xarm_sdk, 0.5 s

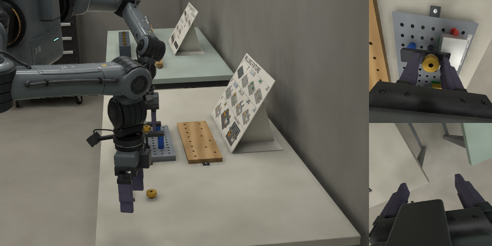R 401 -355 200, 0 0 -100, 0 -100 0, 94. L 289 318 104, 0 0 -100, -98 -20 0, 42. Base. Camera 685 -1424 793, -14 92 -35, 99 14 -2
right.set_servo_cartesian([401.0, -355.3, 199.6, 180.0, 0.0, 0.0])
right.set_gripper_position(850)
left.set_servo_cartesian([289.0, 318.1, 104.3, -179.9, -0.2, -78.6])
left.set_gripper_position(379)
base.move(0.0, 0.0, 0.0)

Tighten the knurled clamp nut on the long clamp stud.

right.set_servo_cartesian([400.7, -355.0, 199.6, 180.0, 0.0, 0.0])
left.set_servo_cartesian([288.9, 317.9, 104.3, -180.0, -0.2, -13.5])
base.move(0.1, 0.0, 0.0)
